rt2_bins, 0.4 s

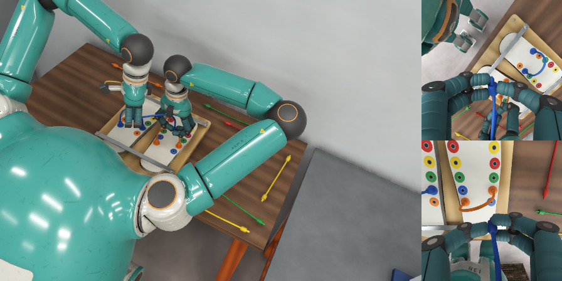R 383 -99 908, 0 -5 -100, 6 -100 5, 2, tips 0 -12 129, 12 7 131, -12 6 130. L 294 -9 987, -3 5 -100, 82 57 0, 6, tips 0 14 130, 12 -10 131, -12 -9 130. Base. Camera -280 -398 1752, 62 17 -76, 43 -89 15

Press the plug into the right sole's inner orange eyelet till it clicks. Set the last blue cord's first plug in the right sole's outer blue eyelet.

0 128 127 85 129 150 177 255 128 129 128 128 127 128 128 127 127 134 117 92 117 119 132 255 128 128 128 128 128 128 128 128 128 128 128 128
